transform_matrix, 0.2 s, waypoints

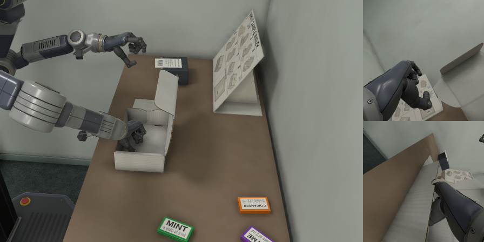R 500 3 17, 43 3 -90, 1 100 4, 48, tips 13 17 124, 21 79 124, 6 83 125, -10 41 65, -21 39 58. L 496 199 251, 81 -17 -56, -56 7 -83, 30, tips 16 -15 108, 16 -78 108, 6 -43 74, -10 -40 66, -21 -39 60. Base. Camera 667 -942 895, -2 78 -62, 100 5 4
right matrix: -0.903 0.013 0.429 0.500 0.028 0.999 0.030 0.003 -0.428 0.039 -0.903 0.017; gripper: 0.048; thumb: 0.013 0.017 0.124; index: 0.021 0.079 0.124; middle: 0.006 0.083 0.125; ring: -0.010 0.041 0.065; little: -0.021 0.039 0.058
left matrix: -0.183 -0.557 0.810 0.496 -0.983 0.074 -0.170 0.199 0.035 -0.827 -0.561 0.251; gripper: 0.030; thumb: 0.016 -0.015 0.108; index: 0.016 -0.078 0.108; middle: 0.006 -0.043 0.074; ring: -0.010 -0.040 0.066; little: -0.021 -0.039 0.060
base: 0.000 0.000 0.000

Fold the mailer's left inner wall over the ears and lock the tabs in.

right matrix: -0.906 0.013 0.423 0.500 0.018 1.000 0.008 -0.001 -0.423 0.015 -0.906 0.002; gripper: 0.056; thumb: 0.015 0.012 0.124; index: 0.024 0.082 0.125; middle: 0.006 0.082 0.125; little: -0.021 0.040 0.058
left matrix: -0.137 -0.678 0.722 0.493 -0.987 0.027 -0.161 0.222 0.090 -0.735 -0.673 0.231; gripper: 0.029; thumb: 0.016 -0.017 0.107
